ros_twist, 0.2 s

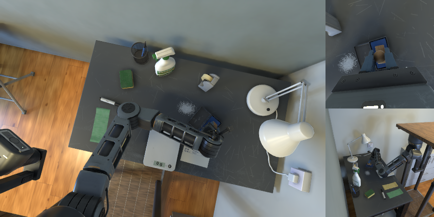R 652 -431 83, 37 -25 -89, -58 -82 -1, 30. Camera 616 -176 1000, 8 1 -100, 21 -98 0

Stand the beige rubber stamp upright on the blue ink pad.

twist: {linear: {x: -0.004, y: -0.008, z: 0.002}, angular: {x: 0.00, y: 0.00, z: 0.00}}
gripper: {position: 0.023}
